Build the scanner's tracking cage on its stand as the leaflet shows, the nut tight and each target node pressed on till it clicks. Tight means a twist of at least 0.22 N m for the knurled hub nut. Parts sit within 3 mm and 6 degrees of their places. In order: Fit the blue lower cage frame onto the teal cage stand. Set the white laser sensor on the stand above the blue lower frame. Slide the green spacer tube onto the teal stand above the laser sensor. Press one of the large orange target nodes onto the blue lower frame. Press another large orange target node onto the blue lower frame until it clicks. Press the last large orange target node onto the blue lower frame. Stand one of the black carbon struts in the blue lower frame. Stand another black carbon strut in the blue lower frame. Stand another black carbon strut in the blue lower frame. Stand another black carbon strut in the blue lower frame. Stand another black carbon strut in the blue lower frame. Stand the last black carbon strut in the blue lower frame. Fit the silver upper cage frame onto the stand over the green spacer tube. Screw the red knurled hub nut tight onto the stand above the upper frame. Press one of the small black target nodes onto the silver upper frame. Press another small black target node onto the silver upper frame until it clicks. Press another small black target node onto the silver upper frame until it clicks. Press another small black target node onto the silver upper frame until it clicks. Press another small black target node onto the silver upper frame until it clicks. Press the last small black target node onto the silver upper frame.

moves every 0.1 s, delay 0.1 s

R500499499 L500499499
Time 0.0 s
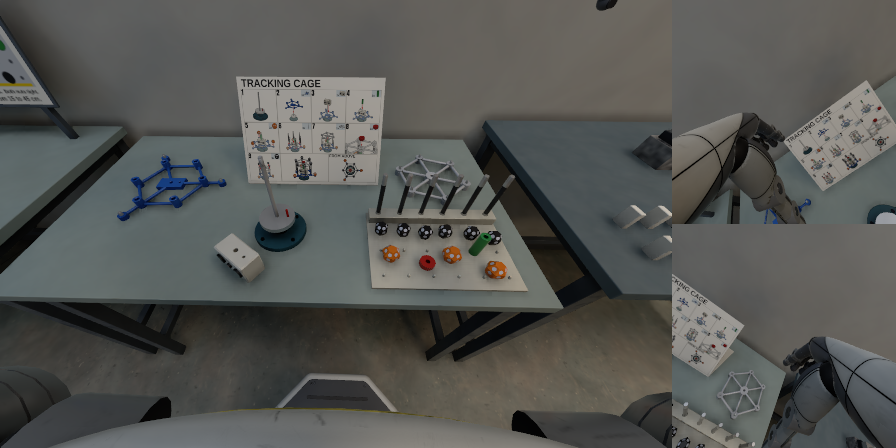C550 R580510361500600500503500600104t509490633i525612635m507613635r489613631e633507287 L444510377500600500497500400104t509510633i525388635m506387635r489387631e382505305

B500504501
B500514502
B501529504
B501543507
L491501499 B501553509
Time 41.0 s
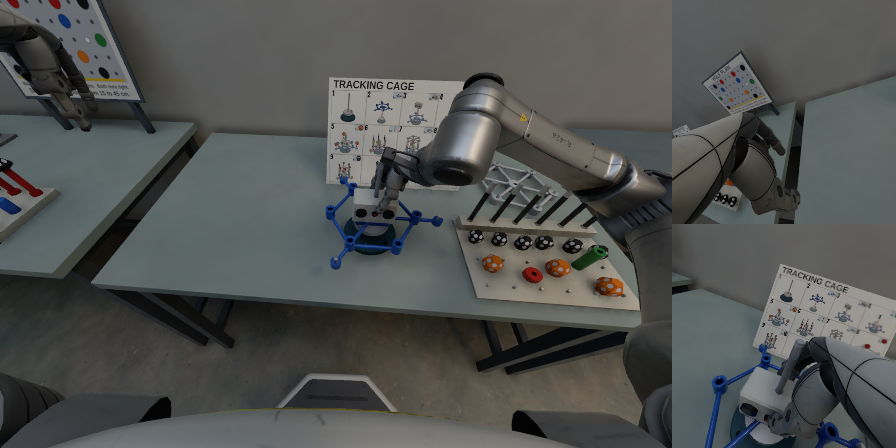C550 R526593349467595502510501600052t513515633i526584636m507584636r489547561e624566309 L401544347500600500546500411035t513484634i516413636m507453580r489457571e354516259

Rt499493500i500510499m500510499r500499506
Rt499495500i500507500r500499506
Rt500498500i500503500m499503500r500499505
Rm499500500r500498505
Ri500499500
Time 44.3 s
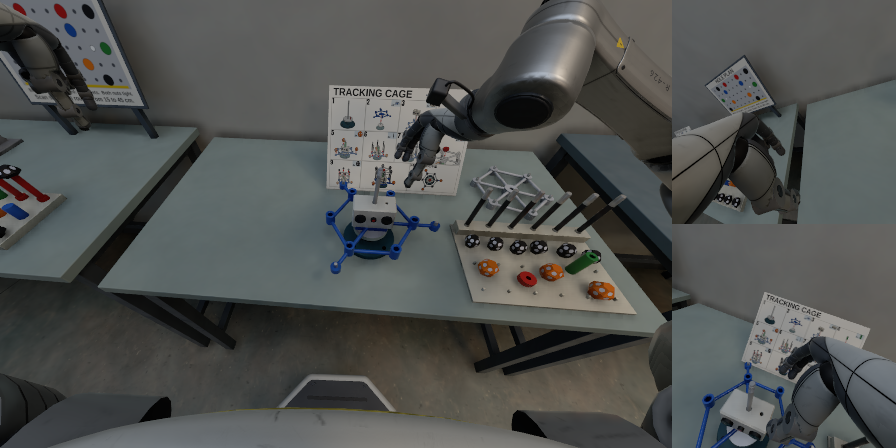C550 R536572348467594502510501600068t512509634i526593636m507593635r489543571e631551304 L401543347500600500546500411035t513484634i516413636m507453580r489457571e354514259

R501474499e499477501 L501474499e501478504
R501477499e500479501 L501477499e501479504
R500478499e500479500 L501478499e501479503
R500478499e500480500 L501478499e500480503
R501478499e500480500 L501477498e500479503
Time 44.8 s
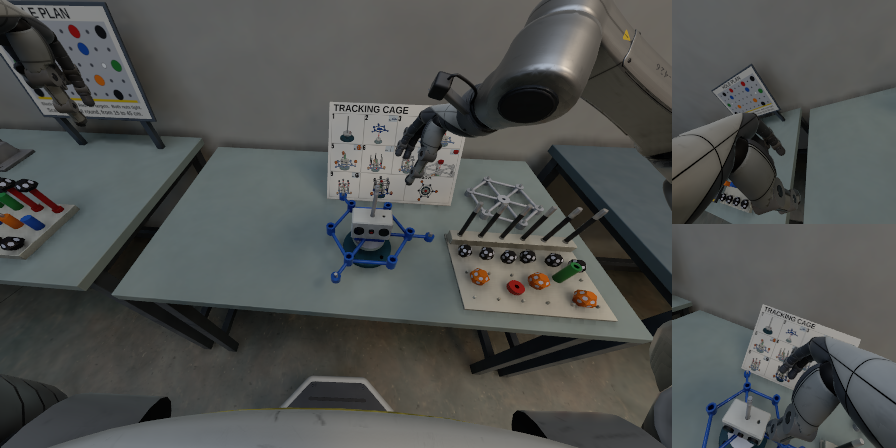C550 R536570348467595502510501600068t512509634i526593636m507593635r489543571e631550304 L401542347500600500546500411035t513484634i516413636m507453580r489457571e354514259

R501477499e500479500 L501477498e500477502
R501477499e500478500 L501477499e501476502
R500477498e499479501 L501477499e501478503
R501478498e499480501 L500477499e500480503
R501478499e500479500 L500478499e500479503
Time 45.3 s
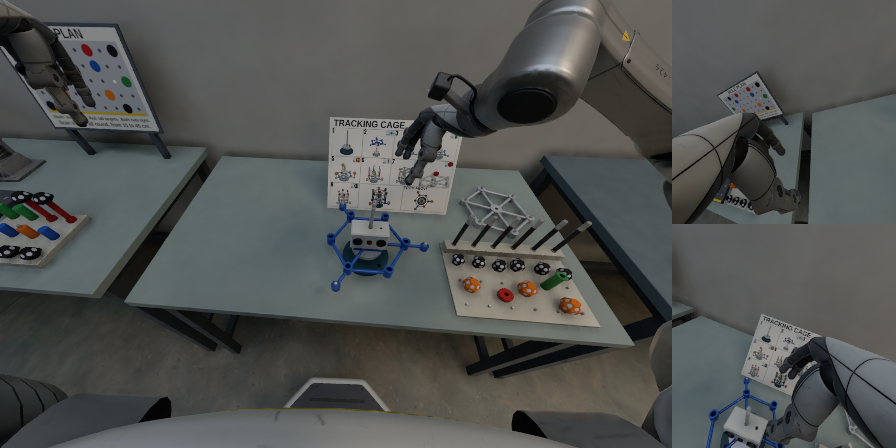C550 R536570348467595502510501600068t512509634i526593636m507593635r489543571e631550304 L401542347500600500546500411035t513484634i516413636m507453580r489457571e354514259

R501478499e500478500 L501477499e500477503
R500476499e499477501 L501476498e501476503
R500475499e499477501 L501475498e501477503
R501476499e499478501 L501476498e501478503
R501480498e500481500 L501479499e500479503
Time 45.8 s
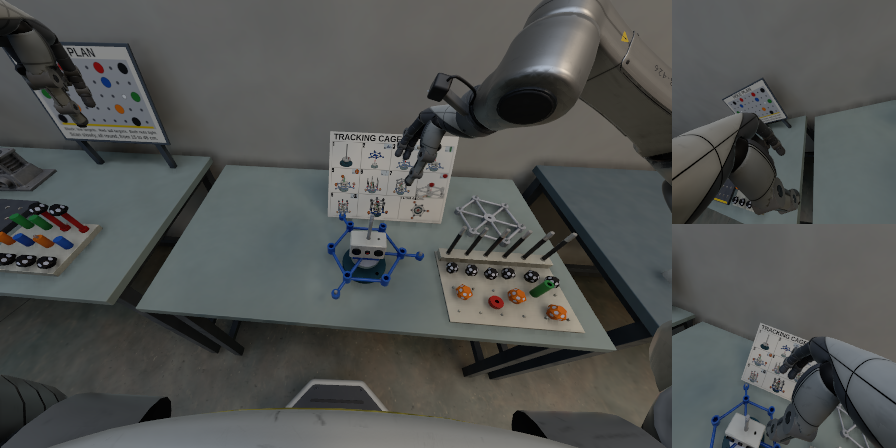C550 R536570348467595502510501600068t512509634i526593636m507593635r489543571e631550304 L401542347500600500546500411035t513484634i516413636m507453580r489457571e354514259

R501484498e501483499 L501484499e500479501
R500490499 L500490499e500486501
R501496499 L500495498
hold
hold
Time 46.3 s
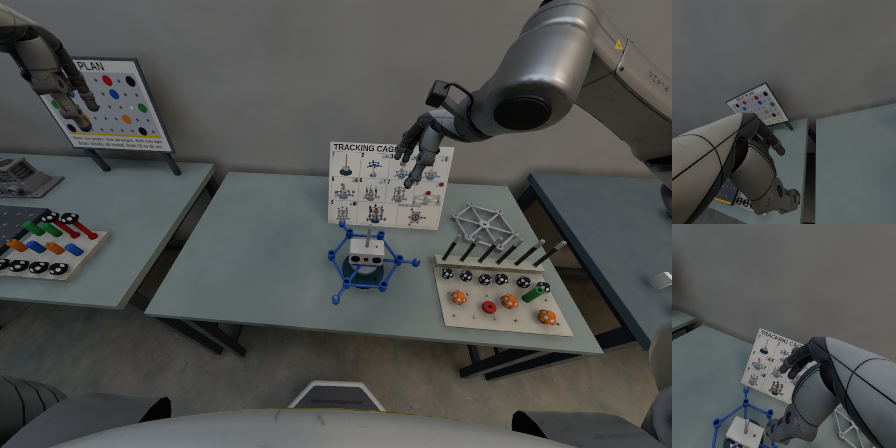C550 R536572348467595502510501600068t512509634i526593636m507593635r489543571e631553303 L401544347500600500546500411035t513484634i516413636m507453580r489457571e354515259

hold
hold
R507503497500502499500t501503500i500498500m500498500
R516509495500504499500t501507500i500494500m500494500
R527518492500506498500t502510501i500491500m500491501
R536524490500508497500t502511501i500490500m500490501
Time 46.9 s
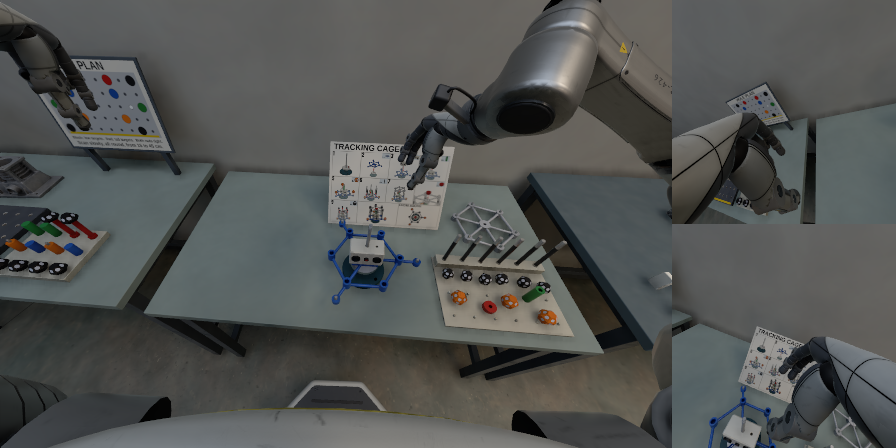C550 R540575347469595503513501599060t512513634i526589636m507589635r489543571e635553298 L401544347500600500546500411035t513484634i516413636m507453580r489457571e354515258

R543529488499509496500t501505500i500498500m500494500
R546531487499510496500t501510498i499494499m500494498r500500499
R547532487499511496500t500499500i500498500m500498500r500501500
R547532488499511496500t500501500i500495500m500497500
R546531488499511496500t500508499i500496499m500495499r500500499
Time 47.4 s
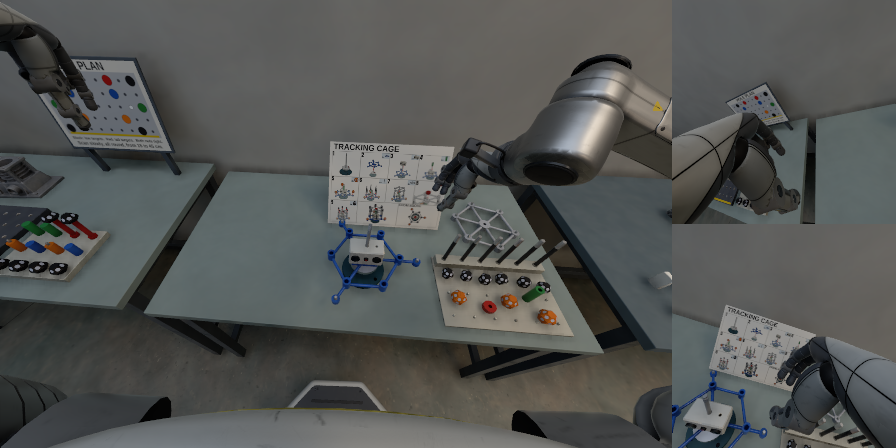C550 R563591341475597507530501595041t514523634i526580635m507579635r489544571e648553277 L401544347500600500546500411035t513484634i516413636m507453580r489457571e354515259

R546531488499510495500t502526493i499488497m500488496r500500497
R546532488498510495500t500499500i500500501m500500501r500500501
R547532488498511496500i500503501r500500502
R547532488498511496500m500506502
R547532488498511496500t499495501i500502500
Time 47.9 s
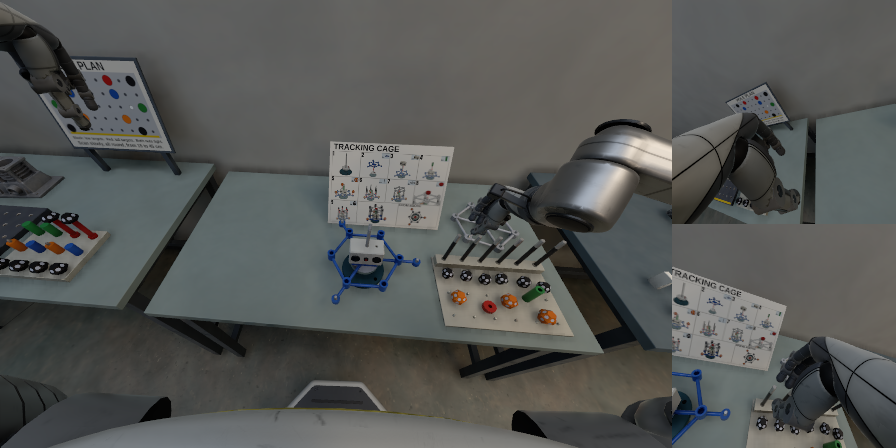C550 R587608336484598508548501588034t515527633i525577635m507576636r489544571e655547257 L401544347500600500546500411035t513484634i516413636m507453580r489457571e354515259

R546532488498511496500
R546531488498511496500
R546531488498511496500
R546532488498511496500
R546532488498511496500
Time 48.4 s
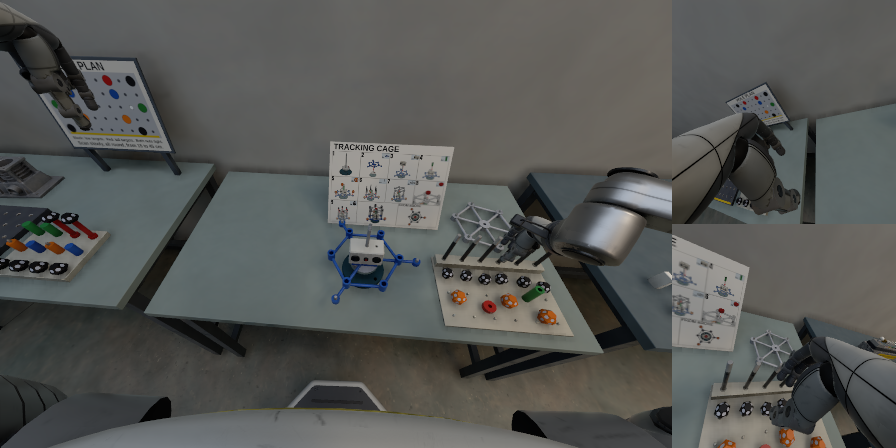C550 R612625330491599506564501577037t514524634i525578635m507577635r489544572e656542247 L401544347500600500546500411035t513484634i516413636m507453580r489457571e354515259

R546532488497511496500
R546531489497511496500
R545531489497510497500
R541528489498509497500
R536524490498508497500
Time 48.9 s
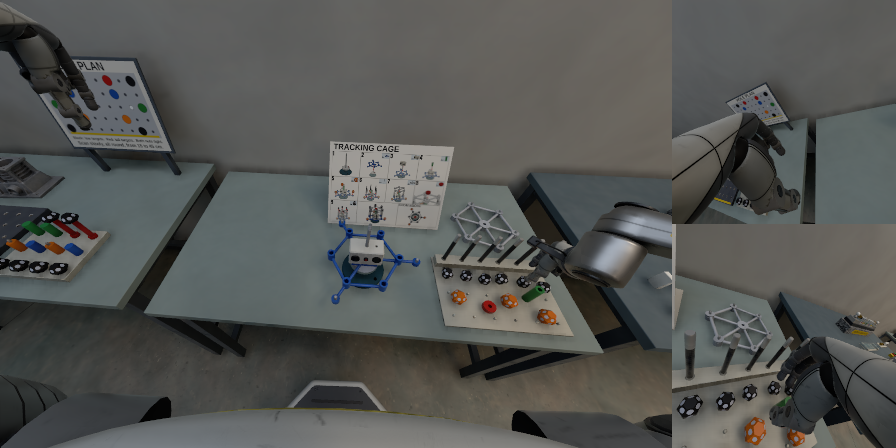C550 R636642324497600502577501564037t514524634i525578635m507577635r489544572e656545244 L401544347500600500546500411035t513484634i516413636m507453580r489457571e354515259

R525517493499506498500
R516510496499504498500
R508505498
R503502498500501499500
R500500498500501500500
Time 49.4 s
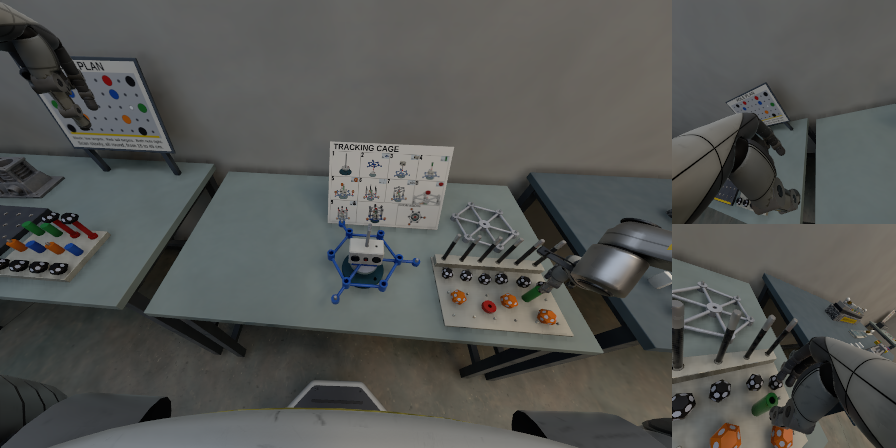C550 R646649322500600500582500557037t514524634i525578635m507577635r489544572e656548243 L401544347500600500546500411035t513484634i516413636m507453580r489457571e354515259

hold
hold
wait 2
R499499500
hold
hold
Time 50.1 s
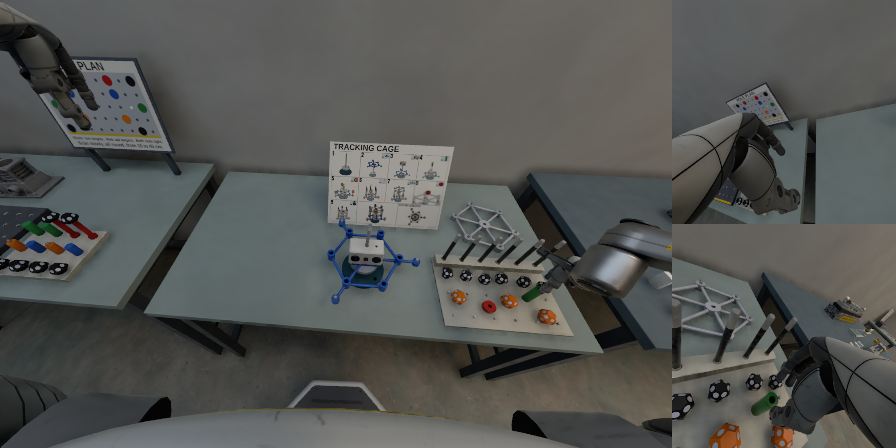C550 R646649322500600500582500557037t514524634i525578635m507577635r489544572e656548243 L401544347500600500546500411035t513484634i516413636m507453580r489457571e354515259

R499498499
hold
hold
R500506499
R500514498
R500520497
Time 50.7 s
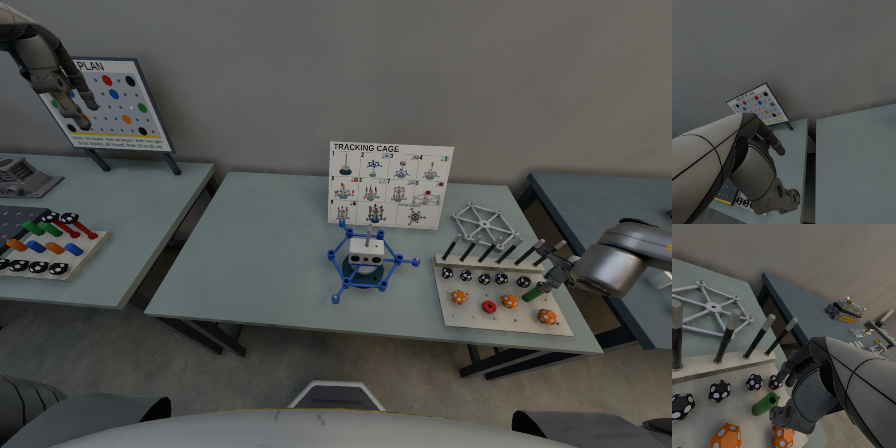C550 R646651322500600500582500557037t514524634i525578635m507577635r489544572e656550244 L401544347500600500546500411035t513484634i516413636m507453580r489457571e354515259

R500521498
R500517499
R499511499
R500505499
R500502499
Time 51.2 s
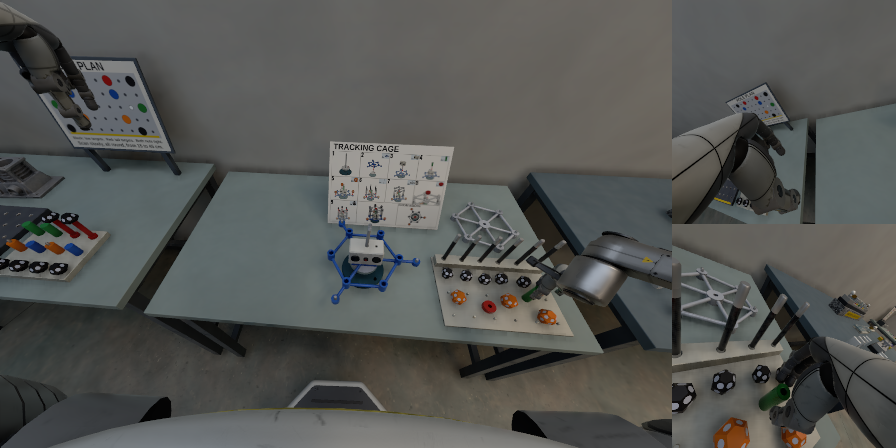C550 R646660321500600500582500557037t514524634i525578635m507577635r489544572e656556244 L401544347500600500546500411035t513484634i516413636m507453580r489457571e354515259

hold
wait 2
Rt501503500i500497500m500497500
Rt501505500i500496500m500495500
Ri500496500m500495500
Rt501503500i500496500m500495500
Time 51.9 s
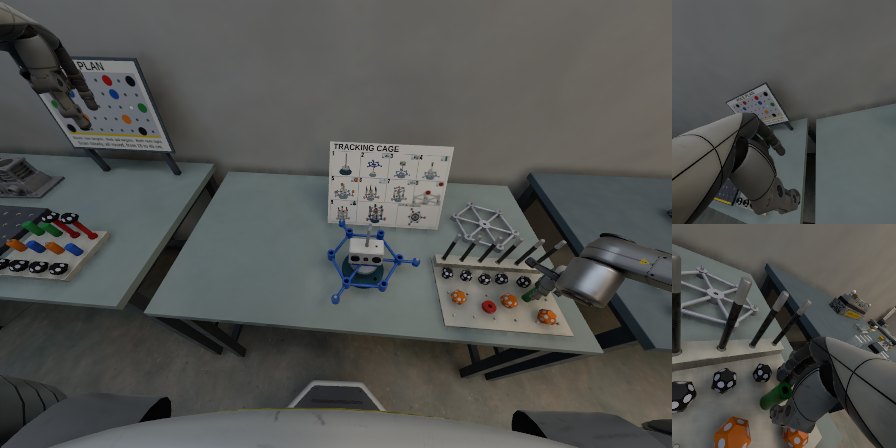C550 R646660322500600500582500557030t515527634i525575635m507574635r489544572e656557244 L401544347500600500546500411035t513484634i516413636m507453580r489457571e354515259

Rt500503500i500496500m500495500
Ri500496500m500495500
Rt500503500i500495500m500495500
Rt500503500i500495500m500495500
Rt501503500i500495500m500495500
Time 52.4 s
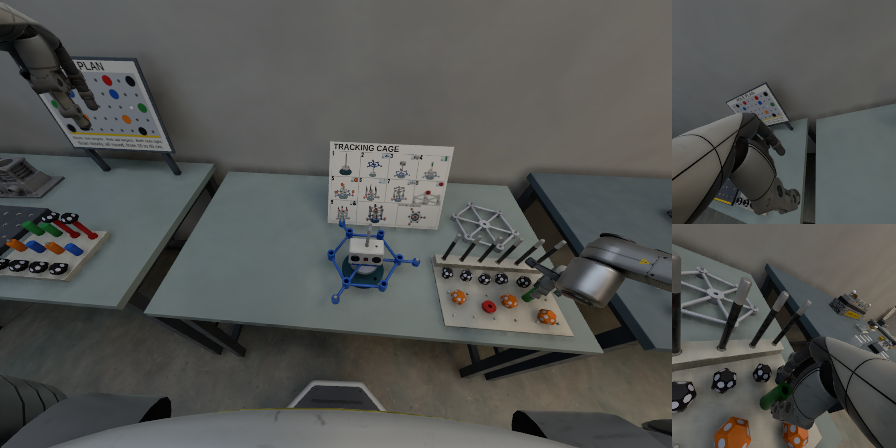C550 R646660322500600500582500557020t515531634i525568635m507566636r489544572e656557244 L401544347500600500546500411035t513484634i516413636m507453580r489457571e354515259

Rt500499500i500495500m500500499
Rt500502500i500499500m500498499
Rt501508498i500498499m500496498r500500498
Rt501511497r500500497
Rt501510498i499497499r500500497
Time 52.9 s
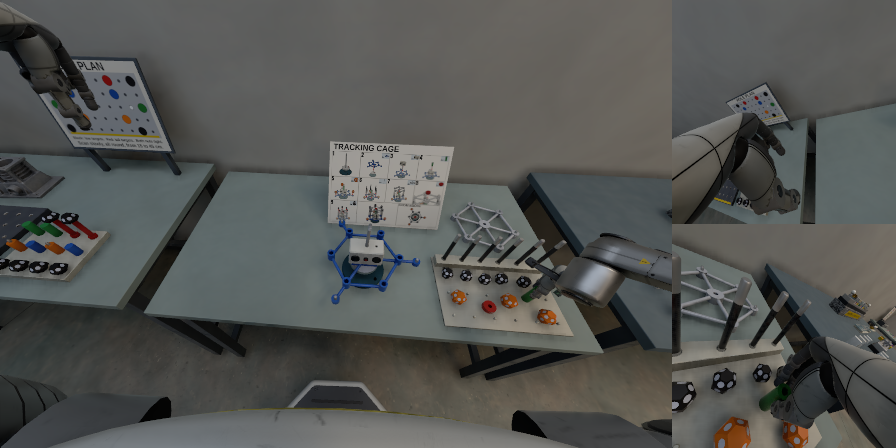C550 R646660322500600500582500557017t515532634i526565636m507565635r489544570e656557244 L401544347500600500546500411035t513484634i516413636m507453580r489457571e354515259

R499495499t501509498i499495498m500495498r500500497
R498486499t501509498m500494498r500500497
R491476501t501509498r500500497
R479468504
R467465507t501510497r500501497
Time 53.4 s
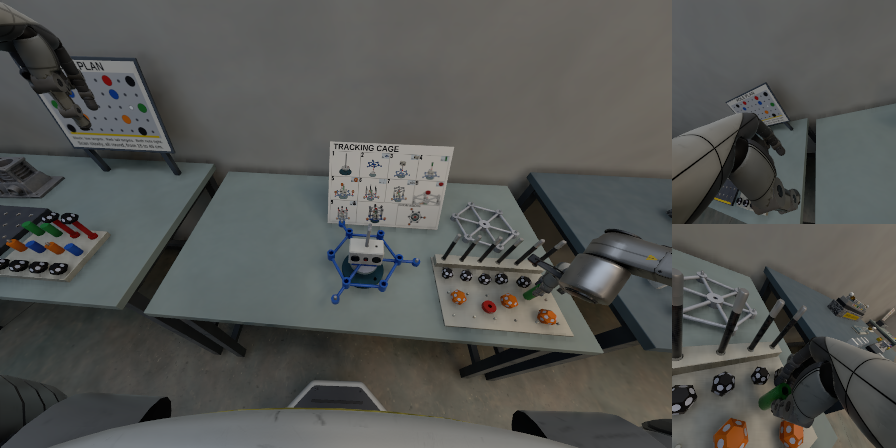C550 R644654322500600500582500557016t516532634i526565635m507564635r489544566e656552244 L401544347500600500546500411035t513484634i516413636m507453580r489457571e353515259

R457467508500500500500t501512497i499495499m500494498 L499500499
R452470509t501513496m499493497r500501497
R449472510t501513496i499494498r500501497
R448474511t501513497
R447475511t501512497m500493497r500501499
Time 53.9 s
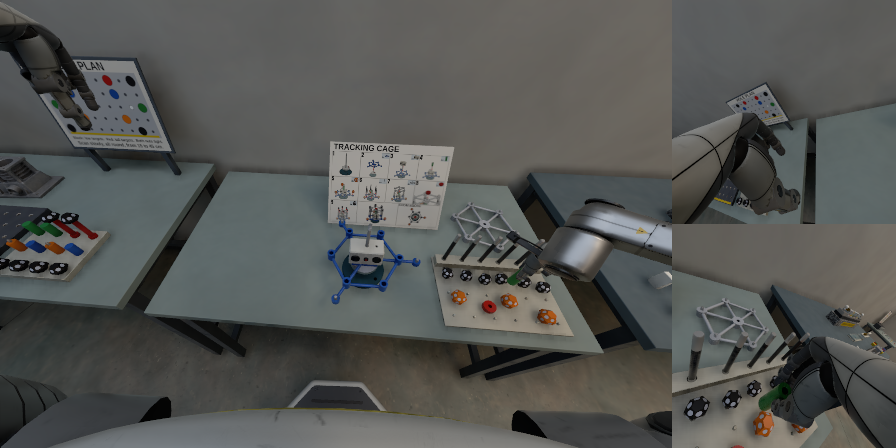C550 R621638327500600501582499557016t516533634i526565635m506564635r489545561e655557254 L401544347500600500546500411035t513484634i516413636m507453580r489457571e354515259

R447475511t501512496
R447475511t501513496
R447476511t501513496e479522551
R447476511t501513497e474507558
R447476511t501513497e471493562
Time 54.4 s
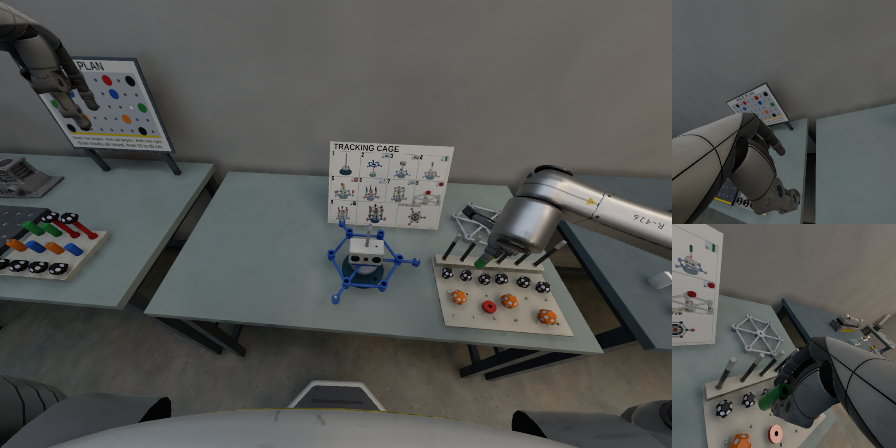C550 R594625333500600501582500557016t516533634i526565635m507564635r489546561e646567277 L401544347500600500546500411035t513484634i516413636m507453580r489457571e354515259

R447475510t501513497e467484562
R447475510t501513496e462478561
R447475511t501513496e457470559
R448475511t501513496e455464554
R448475510t501513496e453463548
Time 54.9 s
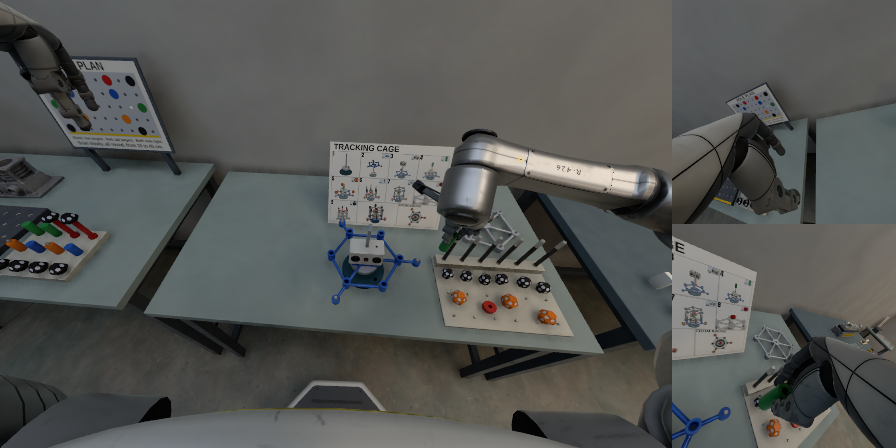C550 R568613339501600501582499557016t516533634i526565635m507564635r489546561e627555307 L401544347500600500546500411035t513484634i516413636m507453580r489457571e354515259

R449475510t501512496e450465542
R450476510t501512496e450464535
R451478510t501513497e449461529
R452480509t501513497e448458523
R455483509t501513497e450460517
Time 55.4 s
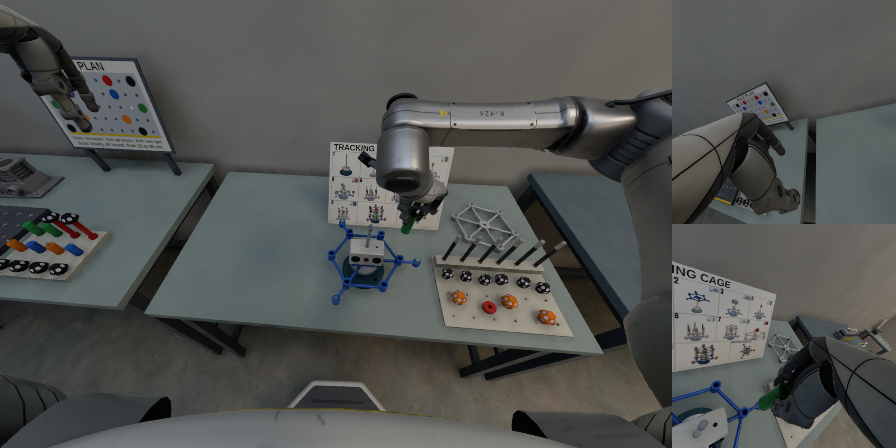C550 R541602345501600500582499557016t516533634i526565635m507564635r489546561e600535325 L401544347500600500546500411035t513484634i516413636m507453580r489457571e354515258

R458488508t501513496e453465512
R468496506t501513496e462476508
R481503503t501513496e475489505
R492506501t501513496e487494502
R499505500t501513497e493494500
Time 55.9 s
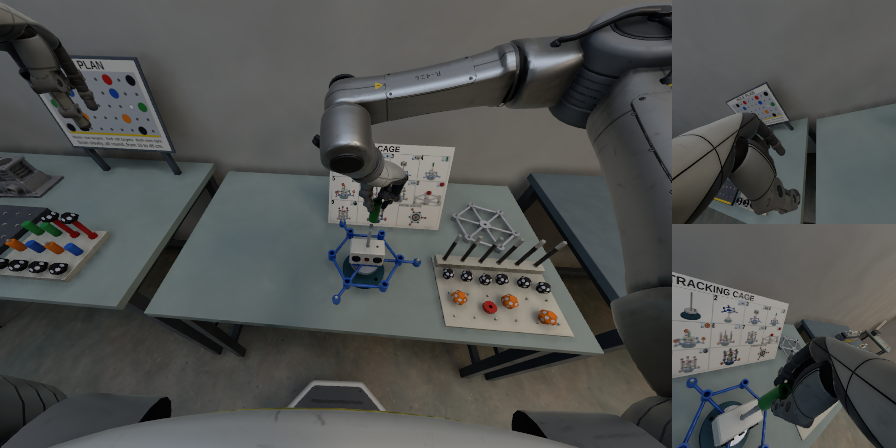C550 R525599348501600500582499557016t516533634i526565635m507564635r489546561e584524329 L401544347500600500546500411035t513484634i516413636m507453580r489457571e355515259

R501502499t501513497e496496500
Rt501513497
Rt501513496
Rt501513496
Rt501513496
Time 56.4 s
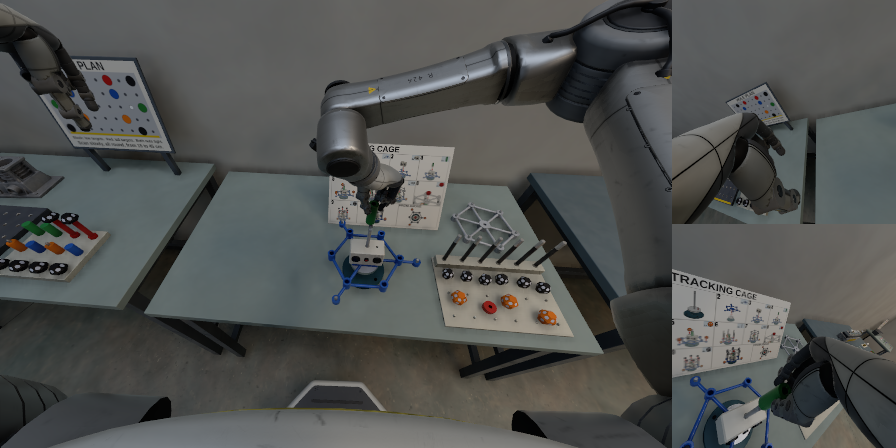C550 R524601348500600500582500557016t516533634i526565635m507564635r489546561e583522329 L401544347500600500546500411035t513484634i516413636m507453580r489457571e354515258

Rt501513496
Rt501513496
R503499498t501513496
Rt501513496
Rt501513496
Rt501513497
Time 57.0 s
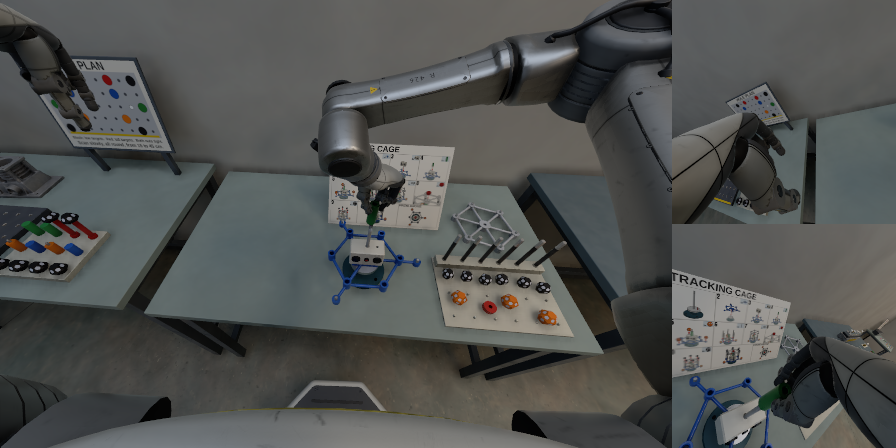C550 R524601348500600500582500557016t516533634i526565635m507564635r489546561e583522329 L401544347500600500546500411035t513484634i516413636m507453580r489457571e354515258

Rt501513497
R501500499t501513497
R501502499499500499500t501513496e495500501
R501505498498500497500t501513496e491496501
R501508498t501513496e490496501
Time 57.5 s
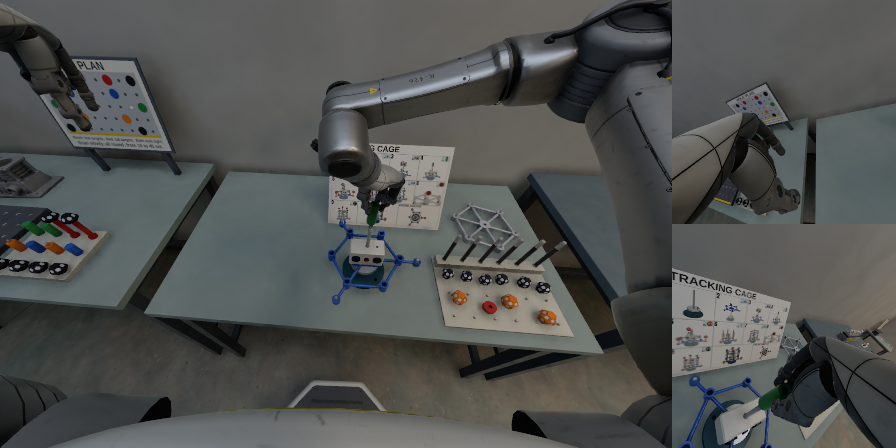C550 R525601348501600499582500557016t516533634i526565635m507564635r489546561e582522329 L401544347500600500546500411035t513484634i516413636m507453580r489457571e354515258

R501509499t501513496e493498501
R501511499t501513496e495503502
R501513498t501513496
R502521498t501513496
R502528499t501513496
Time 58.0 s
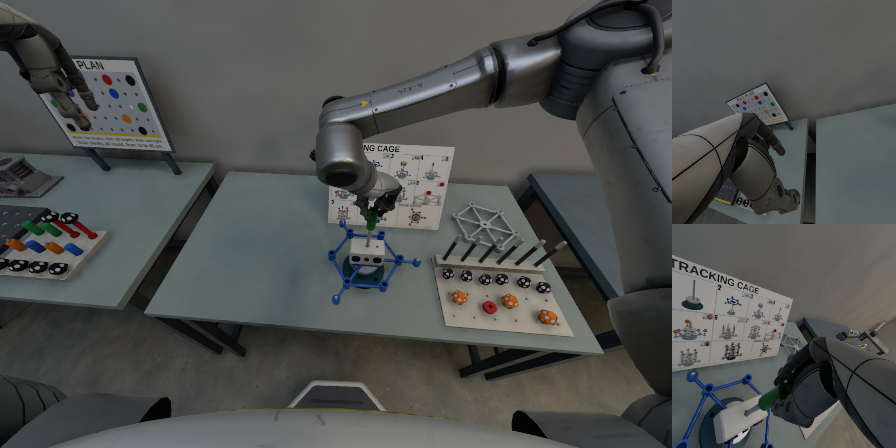C550 R525608348503600498582499557016t516533634i526565635m507564635r489546561e579524330 L401544347500600500546500411035t513484634i516413636m507453580r489457571e354515259

R501533499t501513497
R500533499500500500500t501513497
R501527499t501513497
R501520499t501513496
R501513498t501513496
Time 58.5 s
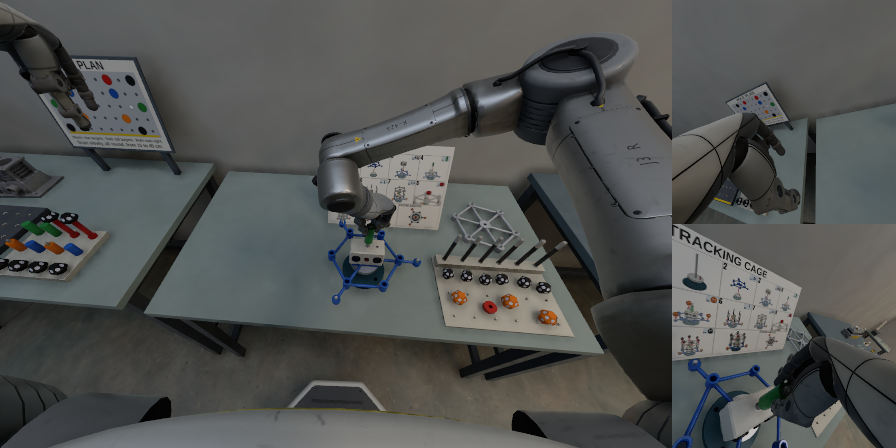C550 R525623348503600498582499557016t516533634i526565635m507564635r489546561e576534332 L401544347500600500546500411035t513484634i516413636m507453580r489457571e354515258

R501510498t501513496
R501505499t501513496
R501502499t501513496
R501500499t501513496
Rt501513496
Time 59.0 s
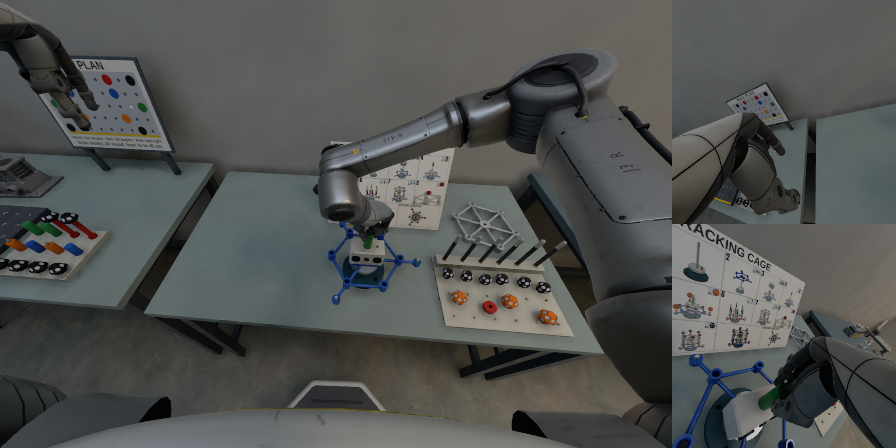C550 R525627348503600498582499557016t516533634i526565635m507564635r489546561e576536333 L401544347500600500546500411035t513484634i516413636m507453580r489457571e354515258

Rt501513497
Rt501513497
R501500499t501510497i499495499m500495498
Rt500504499i499498500m500498500
Rt500500499i500501500m500501500
Rt500499500
hold
Rt500499500i500501500m500501500
Rt500498500i500503500m500503500
Rt499494500i500508500m500509500r500499503
Rt499492500i500510500m500511500r500499506
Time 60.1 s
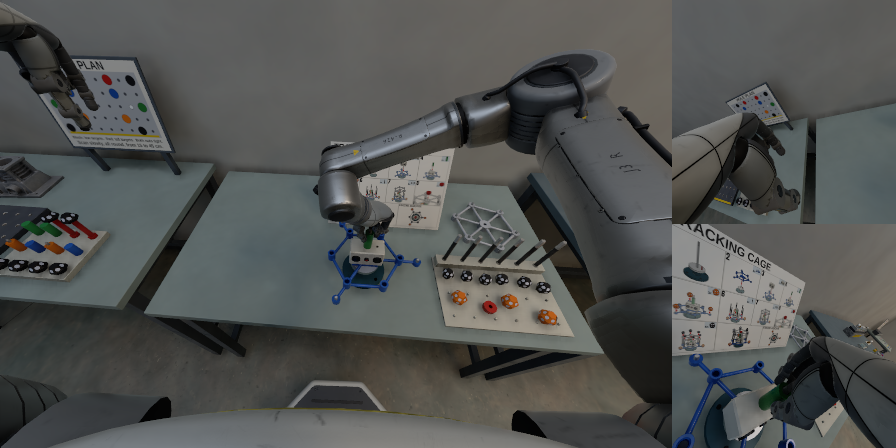C550 R525628348503600498582499557025t515529634i526570635m507570636r489546561e576536333 L401544347500600500546500411035t513484634i516413636m507453580r489457571e354515258

Rt499494500r500497507
Rt500498500r500499506
Rr500499504
Rr500500503
hold
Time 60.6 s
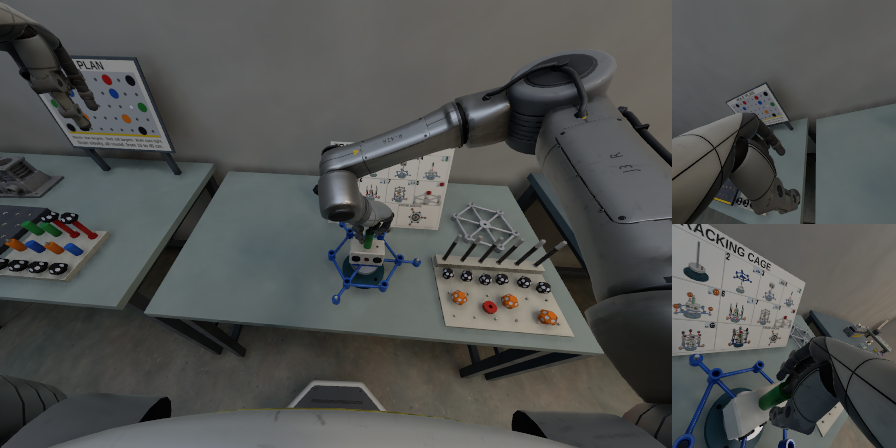C550 R525628348503600498582499557038t514523634i526578635m507578636r489543571e576536333 L401544347500600500546500411035t513484634i516413636m507453580r489457571e354515258

R501498499
hold
hold
hold
R502491498t499497500i500504500m500503499
R503482498t499494500i500507500m500507500
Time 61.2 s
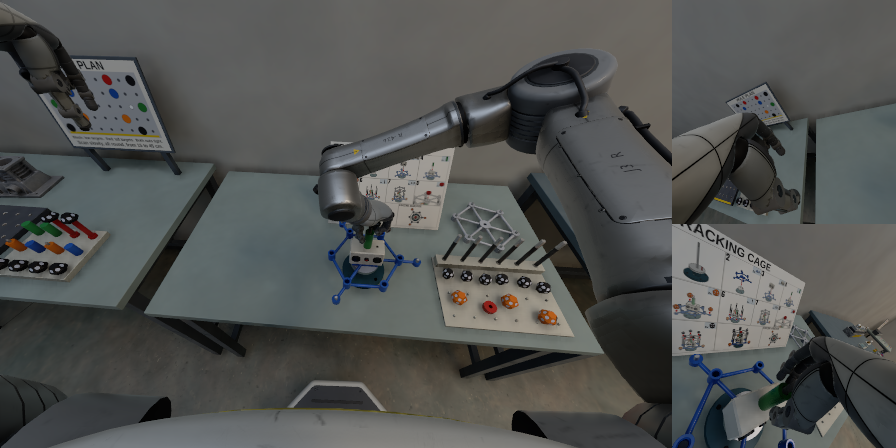C550 R525626348503600498582499557039t514523634i526578635m507579635r489543571e576535333 L401544347500600500546500411035t513484634i516413636m507453580r489457571e354515258

R509474497500502500500t499494500m500506500
R518472494500504500500
R530479491500506500500
R541490488500508500500
R549503486500510500500
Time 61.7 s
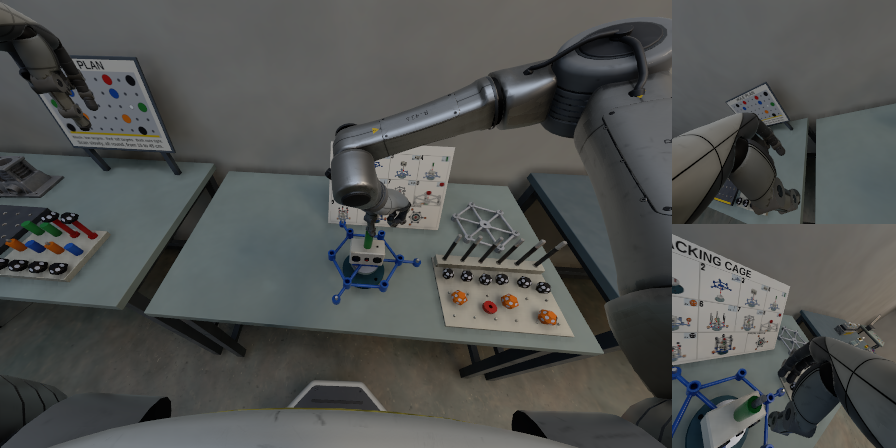C550 R536616345503600498587499550051t513517634i526584635m507585635r489543571e588527329 L401544347500600500546500411035t513484634i516413636m507453580r489457571e355515259

R551512485500511500500
R551518485500512500500
R551521485500511500500
R550523485500511500500
R550523485500511500500
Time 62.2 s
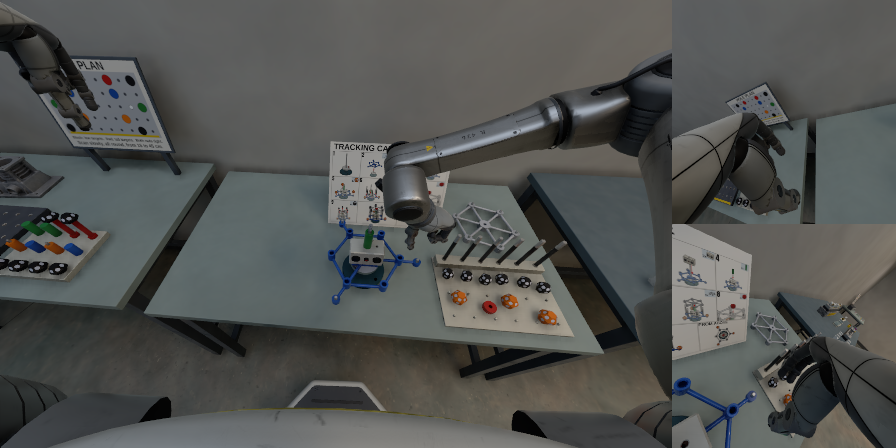C550 R562625338501600498595499532051t513517634i526584635m507585635r489543571e609532320 L401544347500600500546500411035t513484634i516413636m507453580r489457571e354515258

R550523485500511500500
R550522485501510500500e531508478
R550523485501511500500
R550522485500511500500
R550523485500511500500
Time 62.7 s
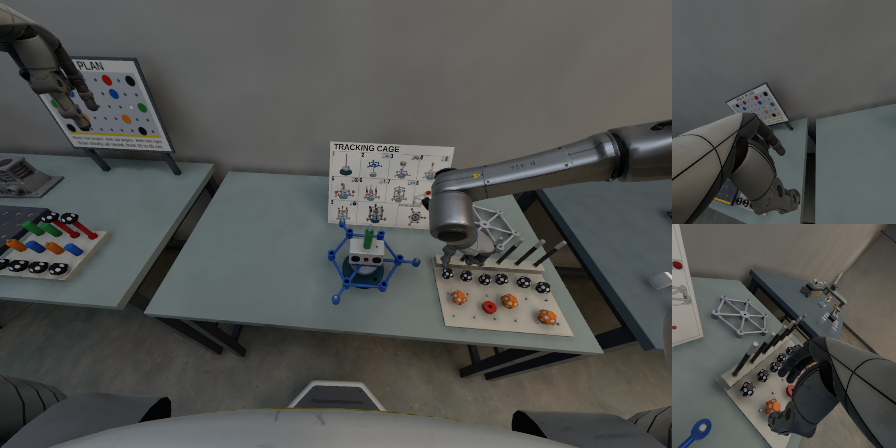C550 R587637330500600499599500513051t513517634i526584635m507585635r489543571e626537308 L401544347500600500546500411035t513484634i516413636m507453580r489457571e354515258

R550522485501511499500
R549522485501510500500
R549522485500510500500
R549522485500511500500
R548522486501511499500e515503480
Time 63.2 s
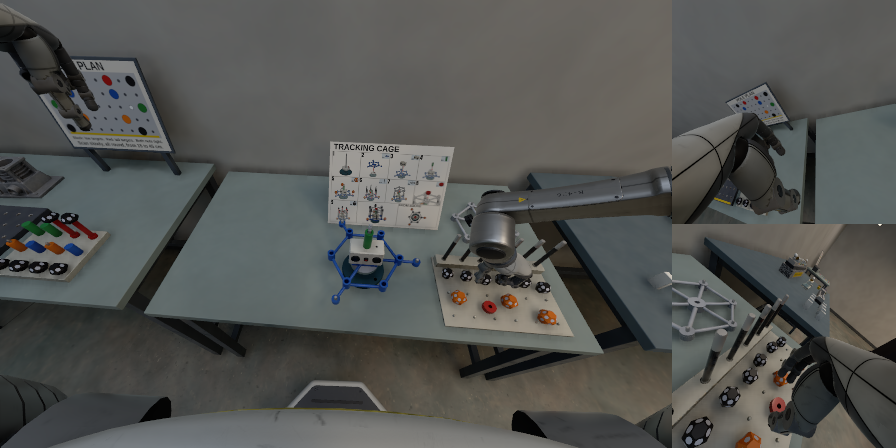C550 R612650323500600499600500494051t513517634i526584635m507585635r489543571e639541293 L401544347500600500546500411035t513484634i516413636m507453580r489457571e354515259

R543519487501509499500e513503481
R536516489501507500500e510505484
R525511491500505500500e507504489
R516505495501504500500
R507503497
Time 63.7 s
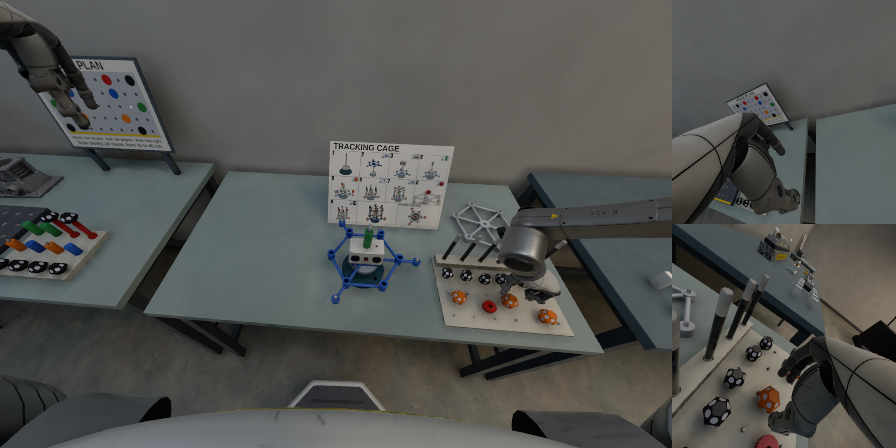C550 R629657318500600500598500482051t513517634i526584635m507585635r489543571e643542286 L401544347500600500546500411035t513484634i516413636m507453580r489457571e354515259

R503501499
R501500499
hold
hold
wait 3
R498499500
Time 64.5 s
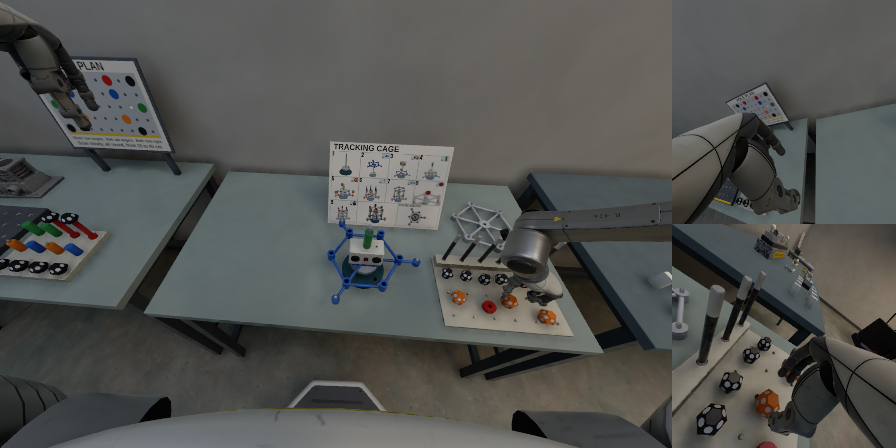C550 R630658318500600500598500481051t513517634i526584635m507585635r489543571e644542285 L401544347500600500546500411035t513484634i516413636m507453580r489457571e354515259

hold
hold
hold
R500506498500501500500
R500513498
